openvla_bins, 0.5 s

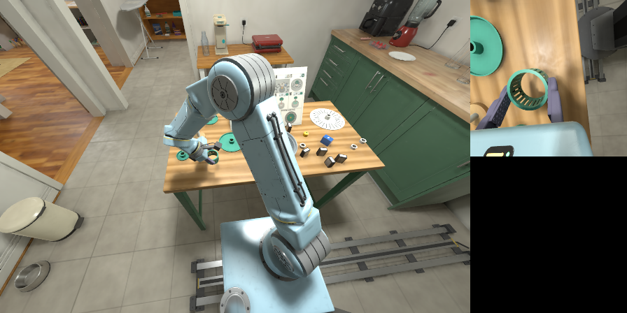R -100 20 672, 50 46 73, 14 79 -59, 57. Base. Camera 1491, 0 -60 -80

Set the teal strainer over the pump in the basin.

222 90 124 128 128 128 173 128 128 128
